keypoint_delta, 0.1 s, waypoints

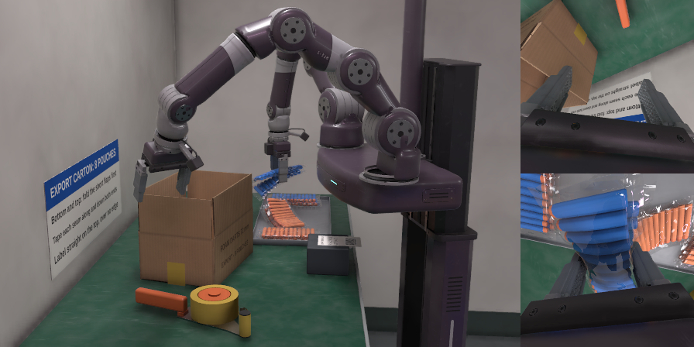R 63 514 2124, 2 100 2, 32 1 -95, 62. L -222 375 1408, -24 91 34, -82 0 -58, 94. Base. Camera 658, 0 23 97, 100 0 0

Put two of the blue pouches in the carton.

R442463451479500483522498516 L501500499499499501499499501 B500500500
